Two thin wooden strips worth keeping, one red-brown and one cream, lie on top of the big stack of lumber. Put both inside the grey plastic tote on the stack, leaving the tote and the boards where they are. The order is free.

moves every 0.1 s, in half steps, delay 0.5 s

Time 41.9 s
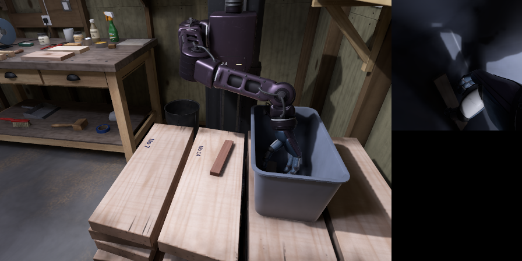C532 R550608370446578468584549477041t513512604i518566606m503566606r490565602l477568591e498549421

R506392502501496482500l500501500e476428502
R504386500500496478500e470420506
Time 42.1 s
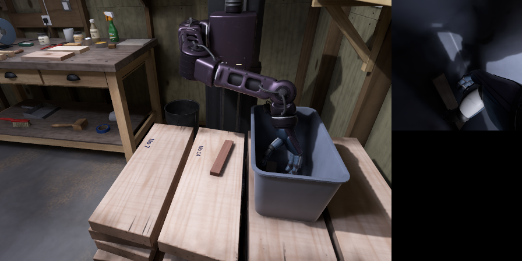C532 R550605370446578468584549477059t513503605i518575606m503575606r490575603l476577591e498548421

R498386502500496474500e465422509
R488390507502498472500e451438514
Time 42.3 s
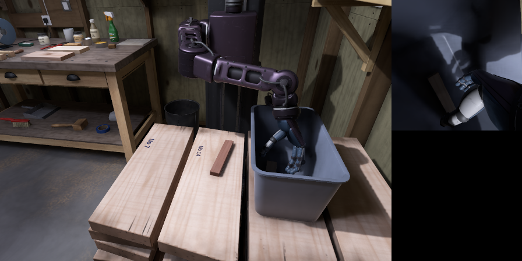C532 R551598370448579468585547477069t513498605i518580606m503580606r490581602l477581590e497546421

R473396514502498472500e439454515
R446420526500500474500e409474521
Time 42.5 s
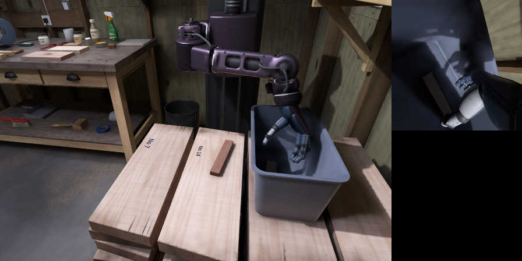C532 R552588370452582468588543478069t513498604i518580606m503580606r490581602l477581589e496541421

R420450536501504480500e390490528
R403476541499508484500e380502537
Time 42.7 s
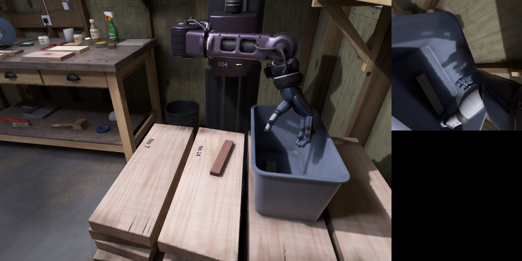C532 R552577370460585467591535480069t513498604i518580606m503580606r490581602l477581590e493533421

R401500543501508488500e385516543
R405526543501510490500e393528546
